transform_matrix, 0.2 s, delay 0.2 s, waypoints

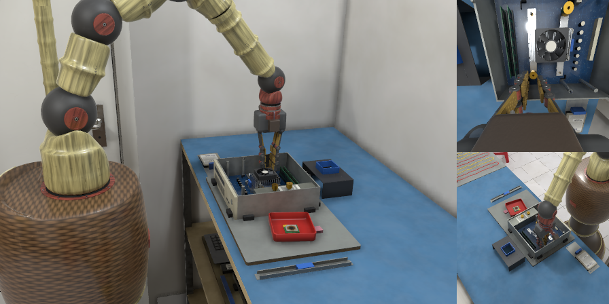R 596 196 59, 0 -1 -100, -100 -5 0, 20. Camera 184 -1145 686, 19 90 -39, 98 -20 1
matrix: 0.053 -0.999 0.001 0.596 -0.999 -0.053 -0.007 0.196 0.007 -0.001 -1.000 0.059; gripper: 0.020

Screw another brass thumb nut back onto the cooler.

matrix: 0.050 -0.999 0.000 0.589 -0.999 -0.050 0.004 0.185 -0.004 0.000 -1.000 0.059
